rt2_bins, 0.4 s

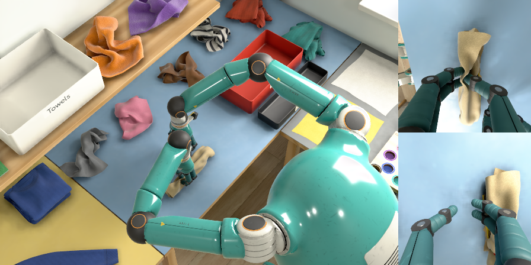R 570 17 38, -1 0 -100, -100 -2 1, 25, tips 0 -22 145, 12 20 147, -12 21 147. L 478 117 43, 1 0 -100, 100 0 1, 0, tips 0 5 144, 12 -8 146, -12 -7 145. Base. Camera -194 726 1614, 39 -41 -82, -76 -65 -4

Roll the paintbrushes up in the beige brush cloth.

0 127 128 121 128 128 128 204 128 128 128 128 128 128 128 128 128 128 128 128 128 128 128 255 128 128 128 128 128 128 128 128 128 128 128 128
